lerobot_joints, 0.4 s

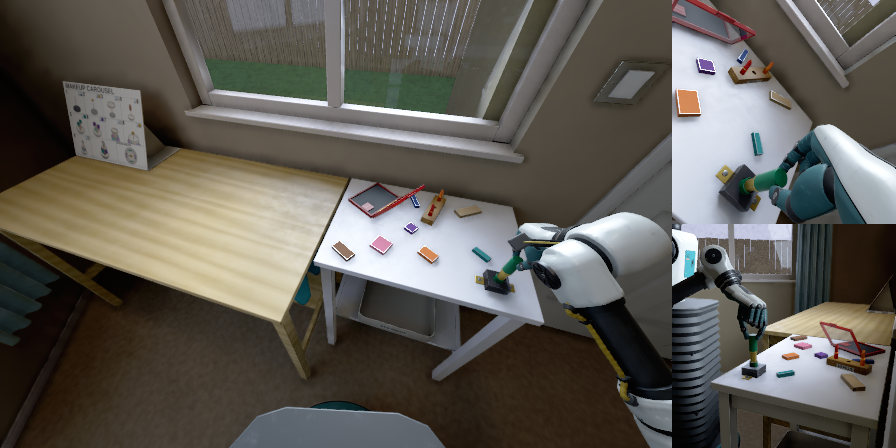R joints 15 51 127 32 -90 30, 474 -398 113, 1 -14 -99, 99 -13 3, 7, tips 16 33 124, 15 64 125, 7 45 63, -10 42 56, -22 42 51. Torso joints 229. Base. Camera 146 -1 564, 69 4 -73, 4 -100 -1
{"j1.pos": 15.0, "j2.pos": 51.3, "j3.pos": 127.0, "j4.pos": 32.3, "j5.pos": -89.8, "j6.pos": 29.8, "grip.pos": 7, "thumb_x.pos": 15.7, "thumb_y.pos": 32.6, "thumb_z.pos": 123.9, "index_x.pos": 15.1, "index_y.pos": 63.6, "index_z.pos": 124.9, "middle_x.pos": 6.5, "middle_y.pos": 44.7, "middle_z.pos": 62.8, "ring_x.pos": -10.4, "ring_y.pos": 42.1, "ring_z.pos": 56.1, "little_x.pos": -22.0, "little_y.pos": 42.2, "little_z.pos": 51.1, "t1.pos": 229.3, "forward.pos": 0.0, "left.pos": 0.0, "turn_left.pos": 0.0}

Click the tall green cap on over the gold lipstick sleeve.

{"j1.pos": 13.9, "j2.pos": 49.9, "j3.pos": 126.2, "j4.pos": 30.7, "j5.pos": -88.7, "j6.pos": 28.9, "grip.pos": 0, "thumb_x.pos": 18.3, "thumb_y.pos": 55.6, "thumb_z.pos": 114.9, "index_x.pos": 19.1, "index_y.pos": 39.8, "index_z.pos": 115.3, "middle_x.pos": 6.5, "middle_y.pos": 44.6, "middle_z.pos": 62.6, "ring_x.pos": -10.6, "ring_y.pos": 41.9, "ring_z.pos": 56.1, "little_x.pos": -21.4, "little_y.pos": 41.4, "little_z.pos": 51.4, "t1.pos": 229.4, "forward.pos": 0.1, "left.pos": -0.2, "turn_left.pos": 0.0}
